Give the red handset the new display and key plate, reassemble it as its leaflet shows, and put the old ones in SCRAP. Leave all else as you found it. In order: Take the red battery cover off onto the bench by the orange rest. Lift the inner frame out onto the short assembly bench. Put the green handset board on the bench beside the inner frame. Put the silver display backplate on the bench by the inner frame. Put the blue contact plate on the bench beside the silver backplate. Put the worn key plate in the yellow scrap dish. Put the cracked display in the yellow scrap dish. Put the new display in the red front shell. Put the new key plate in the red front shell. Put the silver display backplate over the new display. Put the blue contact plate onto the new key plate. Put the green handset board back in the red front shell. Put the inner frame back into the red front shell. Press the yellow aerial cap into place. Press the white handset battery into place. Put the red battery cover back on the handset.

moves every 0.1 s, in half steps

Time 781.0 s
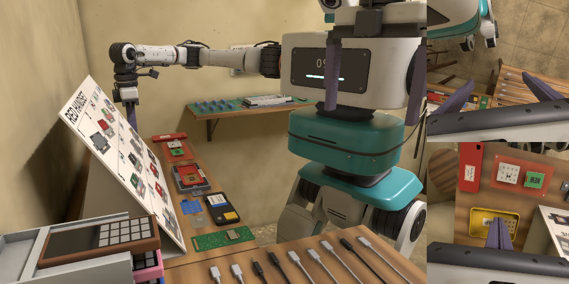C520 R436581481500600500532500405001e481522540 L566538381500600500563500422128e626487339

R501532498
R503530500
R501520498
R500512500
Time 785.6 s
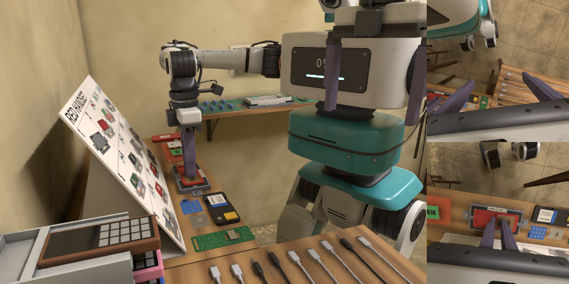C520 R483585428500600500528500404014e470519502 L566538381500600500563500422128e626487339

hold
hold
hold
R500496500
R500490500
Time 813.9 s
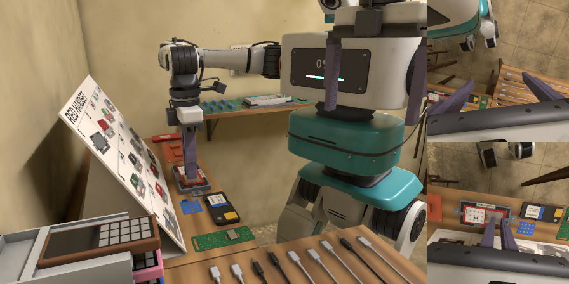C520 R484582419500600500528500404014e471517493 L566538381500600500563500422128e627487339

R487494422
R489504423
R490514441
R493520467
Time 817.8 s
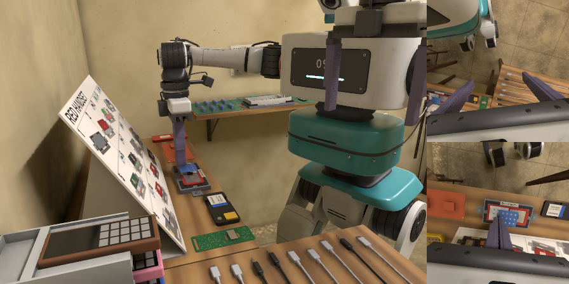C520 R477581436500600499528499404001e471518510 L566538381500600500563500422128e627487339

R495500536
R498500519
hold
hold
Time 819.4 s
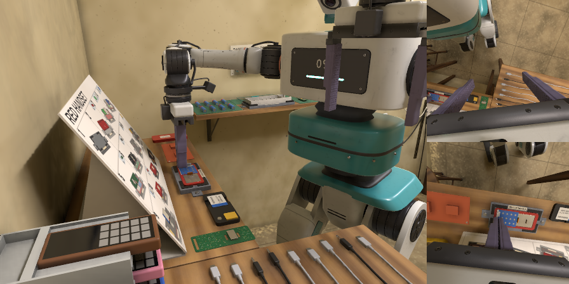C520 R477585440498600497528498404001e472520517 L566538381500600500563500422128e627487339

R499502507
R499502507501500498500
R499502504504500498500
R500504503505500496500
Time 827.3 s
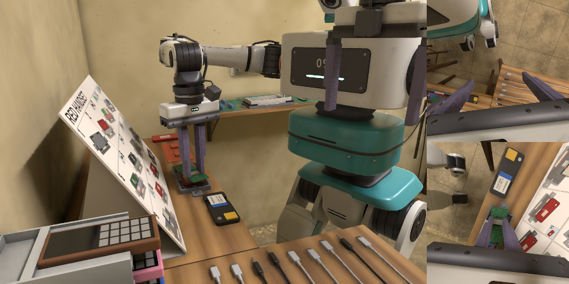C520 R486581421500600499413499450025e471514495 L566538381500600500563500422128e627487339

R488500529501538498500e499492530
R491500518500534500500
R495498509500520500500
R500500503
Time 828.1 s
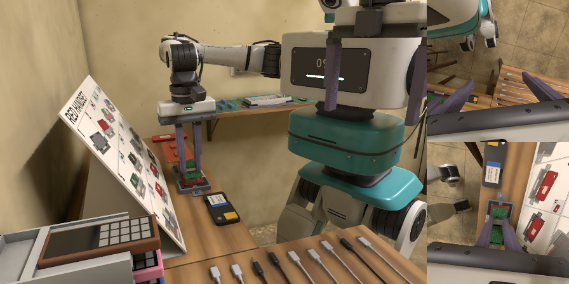C520 R484581426500600500404500472025e471514500 L566538381500600500563500422128e627487339

R498512499
R498510499
R500508500
R500504500
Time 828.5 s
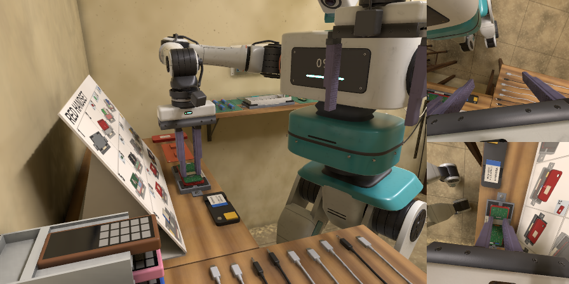C520 R484584425500600500404500472025e471515499 L566538381500600500563500422128e627487339

R500502500500502500500
hold
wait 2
R500502500
R501506498
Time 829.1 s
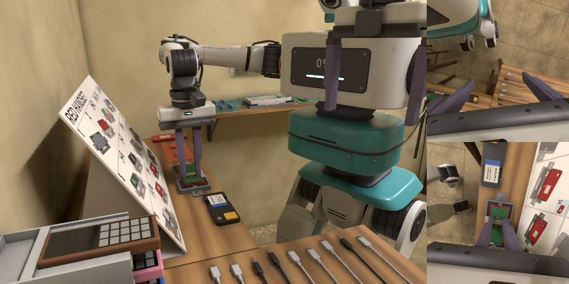C520 R484584425500600500404500473025e471515499 L566538381500600500563500422128e627487339

R501510498
R500514500
hold
hold
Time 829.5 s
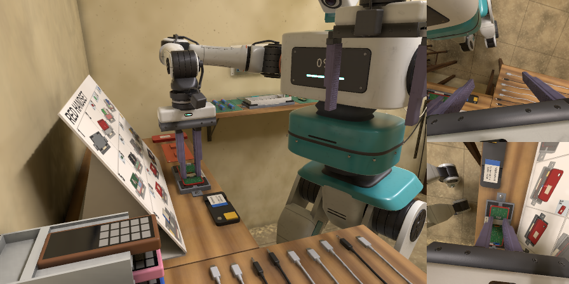C520 R484585425500600500404500473025e471515499 L566538381500600500563500422128e627487339

R500506500
R500500500500498500500
R500498500
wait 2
R500498500500500500513
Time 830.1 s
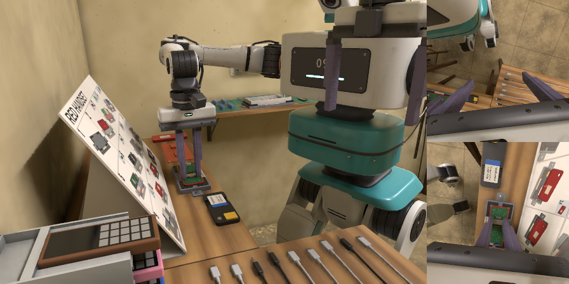C520 R484585425500600500404500472025e471515499 L566538381500600500563500422128e627487339

hold
hold
hold
hold
hold
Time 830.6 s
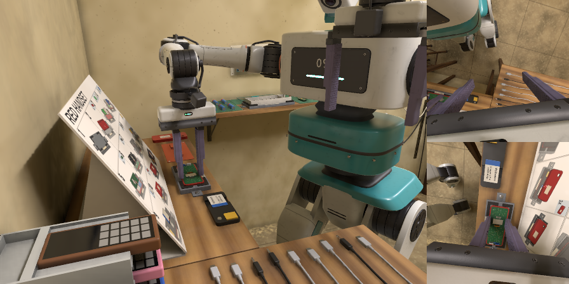C520 R484585425500600500404500472038e471515499 L566538381500600500563500422128e627487339

R502496497
R507484488
R515480471500500500524
R525486451
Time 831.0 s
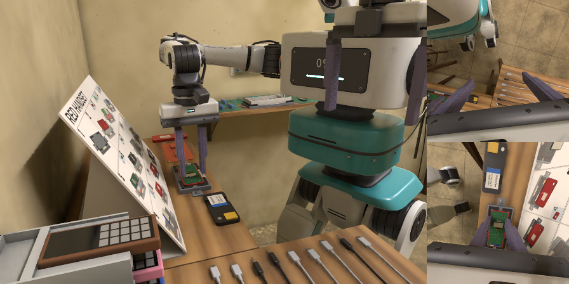C520 R486582422500600500404500472038e471514496 L566538381500600500563500422128e627487339

R535492436
R540496429
R541500425
R541502425
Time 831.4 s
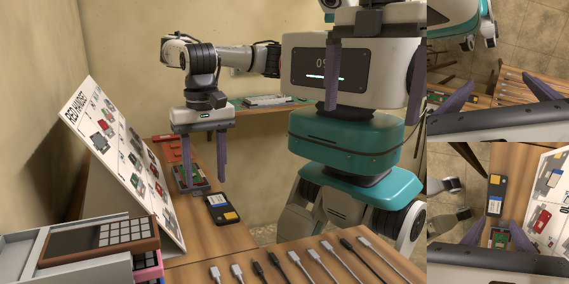C520 R495581405500600500404500472062e474513479 L566538381500600500563500422128e627487339

R538504431
R534508440
R523514457
R512518479
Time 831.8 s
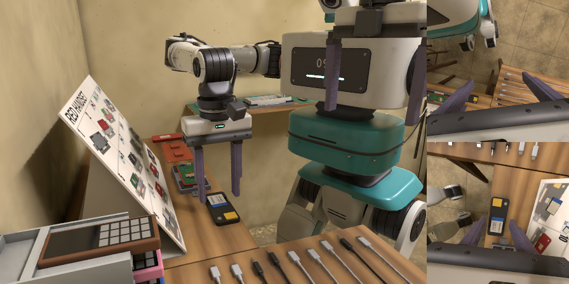C520 R502583394500600501404500472062e479514466 L566538381500600500563500422128e627487339

R503516492
R500508497
hold
hold
hold
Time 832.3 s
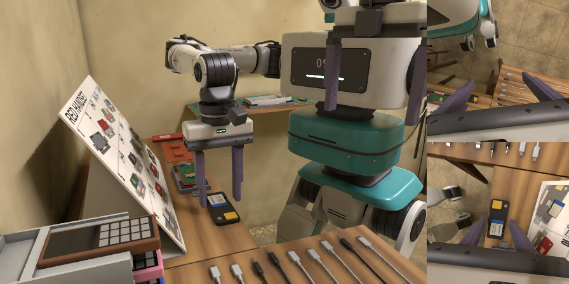C520 R502585393500600500404500472062e480515465 L566538381500600500563500422128e627487339

R500506500e501496498
R500514500
R500518500
R500520500
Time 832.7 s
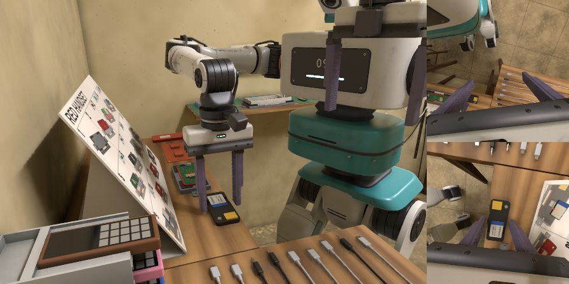C520 R502587393500600500404500472062e480516465 L566538381500600500563500422128e627487339

R500514500
R500506500
hold
R500500500500500500460
R500500500500500500460
R500500500500500500460
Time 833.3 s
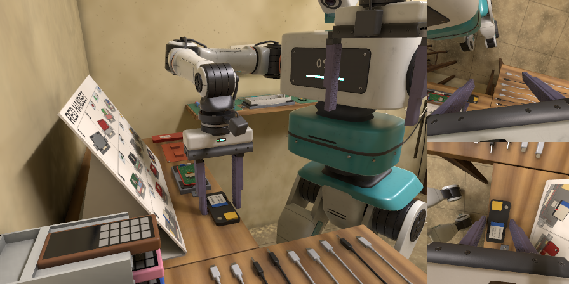C520 R502589393500600500404500472062e479517465 L566538381500600500563500422128e627487339

hold
R500500500500500500460
R500500500500500500490
R500498500500500500490
R500494500500500500490
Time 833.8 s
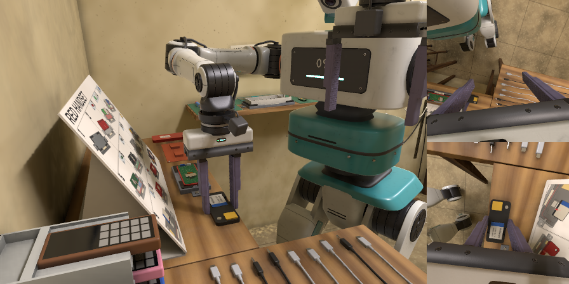C520 R502589393500600500404500472050e479517465 L566538381500600500563500422128e627487339

R500490500
R500482500
R500476500
R500482500
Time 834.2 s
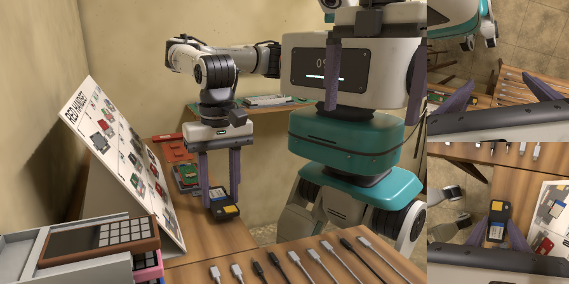C520 R502585393500600500404500472050e480515465 L566538381500600500563500422128e627487339

hold
hold
hold
R495490509
R487480523
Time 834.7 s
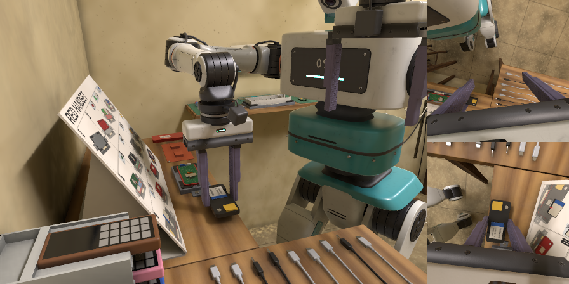C520 R501584394500600500404500472050e479514466 L566538381500600500563500422128e627487339

R477480543
R471488561
R464494573
R460498578
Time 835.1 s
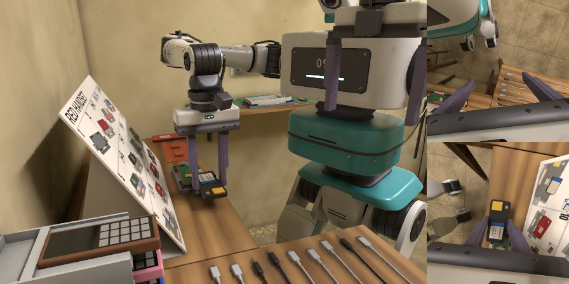C520 R495581406500600499404500472050e474513479 L566538381500600500563500422128e627487339

R459500579
R460500578
R464500569
R471500556
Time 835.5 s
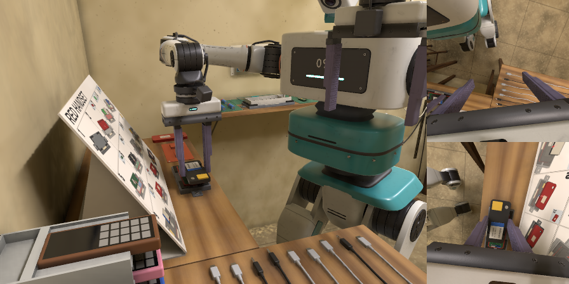C520 R487581421500600499404500472050e471514497 L566538381500600500563500422128e627487339

R479500540e500496543
R486500527
R495500514
R499500504
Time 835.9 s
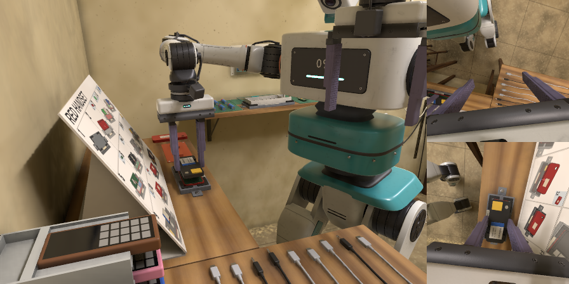C520 R483581429500600500404500472050e471514503 L566538381500600500563500422128e627487339

hold
hold
R498506499
R498514499
R500516500
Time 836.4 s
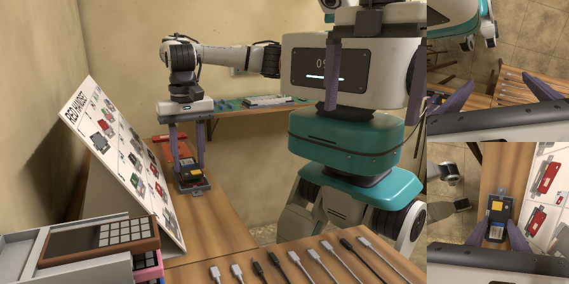C520 R483582429500600500404500472050e471515503 L566538381500600500563500422128e627487339

R500512500
R500508500
R500506500
R500504500
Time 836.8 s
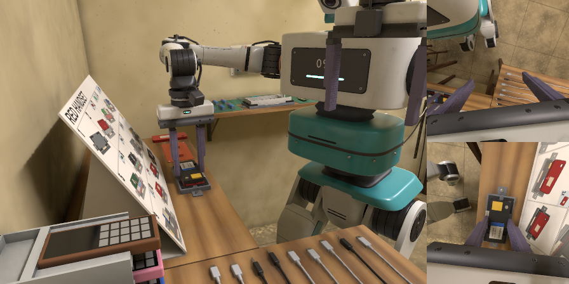C520 R483585429500600500404500472050e471515503 L566538381500600500563500422128e627487339

hold
hold
R500506500
R500512500
R500518500
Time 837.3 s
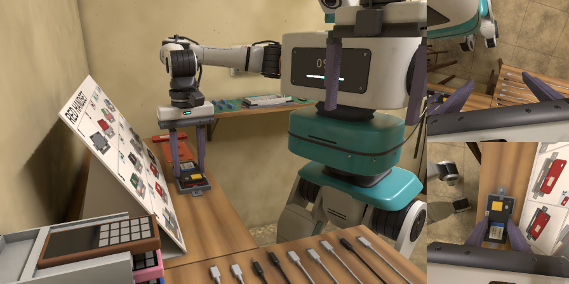C520 R483585429500600500404500472050e471516503 L566538381500600500563500422128e627487339

R500522500
R500526500
hold
R500518500
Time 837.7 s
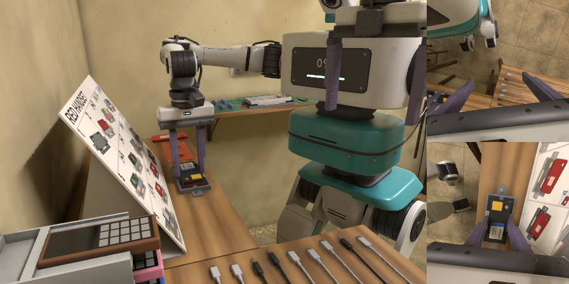C520 R483585429500600500404500472050e471516503 L567538381500600500563500422128e627487339

R500510500
R500502500
R500496500
R500494500
hold
